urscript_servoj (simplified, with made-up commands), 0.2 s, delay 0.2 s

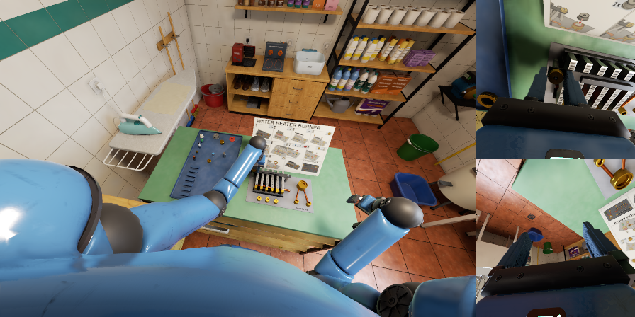R joints 32 -2 139 0 -111 0, 389 -410 1106, 37 -23 -90, 53 85 1, 94. L joints -21 26 74 0 -100 -156, 559 33 954, 0 0 -100, 6 -100 0, 32. Torso joints 803. Base. Camera 100 16 1718, 55 13 -82, 23 -97 0
right: servoj([0.5638, -0.0359, 2.4191, 0.0051, -1.9387, 0.0040])
right: rq_move(0)
left: servoj([-0.3628, 0.4583, 1.2887, 0.0016, -1.7483, -2.7171])
left: rq_move(168)
set_torso([0.803])
set_base([0.000, 0.000, 0.0000])

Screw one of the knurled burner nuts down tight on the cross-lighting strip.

left: servoj([-0.3617, 0.4609, 1.2872, 0.0026, -1.7476, -1.8082])
set_base([0.000, 0.000, 0.0002])
